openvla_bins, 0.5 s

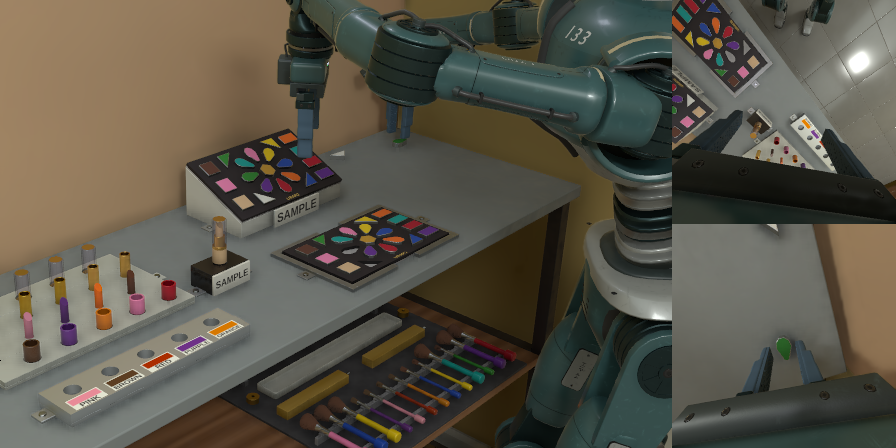R 134 -202 2351, -5 91 41, -65 -34 68, 33. L -40 -130 1586, -4 91 42, -6 42 -91, 110. Base. Camera 1672, 3 -91 -42

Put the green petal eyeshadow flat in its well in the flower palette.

128 137 131 128 128 128 55 128 128 128 128 128 128 255 128 128 128
